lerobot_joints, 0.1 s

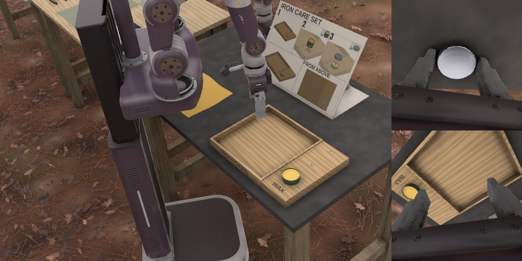R joints -3 1 44 120 0 14 3, 303 -175 1027, 0 0 -100, 0 100 0, 94. L joints 36 73 19 55 0 32 -15, 457 475 834, 1 1 -100, -35 94 0, 67. Torso joints 836. Base. Camera 118 -1395 1993, -1 76 -64, 99 -10 -14
{"right_j1.pos": -3.1, "right_j2.pos": 1.4, "right_j3.pos": 43.8, "right_j4.pos": 120.4, "right_j5.pos": 0.0, "right_j6.pos": 14.4, "right_j7.pos": 3.1, "right_grip.pos": 100, "left_j1.pos": 35.8, "left_j2.pos": 72.5, "left_j3.pos": 19.4, "left_j4.pos": 55.2, "left_j5.pos": 0.0, "left_j6.pos": 32.3, "left_j7.pos": -15.3, "left_grip.pos": 71, "t1.pos": 835.6, "forward.pos": 0.0, "left.pos": 0.0, "turn_left.pos": 0.0}

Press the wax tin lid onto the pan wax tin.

{"right_j1.pos": -3.1, "right_j2.pos": 1.4, "right_j3.pos": 43.8, "right_j4.pos": 120.4, "right_j5.pos": 0.0, "right_j6.pos": 14.4, "right_j7.pos": 3.1, "right_grip.pos": 100, "left_j1.pos": 35.8, "left_j2.pos": 72.6, "left_j3.pos": 19.3, "left_j4.pos": 55.0, "left_j5.pos": 0.0, "left_j6.pos": 32.4, "left_j7.pos": -15.4, "left_grip.pos": 71, "t1.pos": 835.6, "forward.pos": 0.0, "left.pos": 0.2, "turn_left.pos": 0.0}
